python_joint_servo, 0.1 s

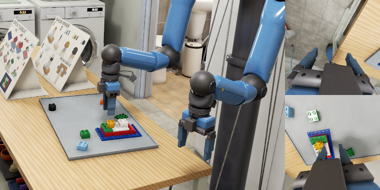R joints 2 4 103 0 -108 21, 459 -225 91, 0 0 -100, -38 -93 0, 41. L joints 2 11 101 0 -113 -2, 495 230 130, 0 0 -100, 0 -100 0, 94. Torso joints 769. Base. Camera 1514 973 808, -67 -65 -38, -71 70 7
right.servo_j([0.027, 0.078, 1.799, 0.003, -1.880, 0.360])
right.gripper.move(0.041)
left.servo_j([0.033, 0.201, 1.768, 0.000, -1.968, -0.033])
left.gripper.move(0.094)
torso.move(0.769)
base.move(0.000, 0.000, 0.000)

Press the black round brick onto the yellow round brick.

right.servo_j([0.162, 0.132, 1.738, 0.003, -1.873, 0.199])
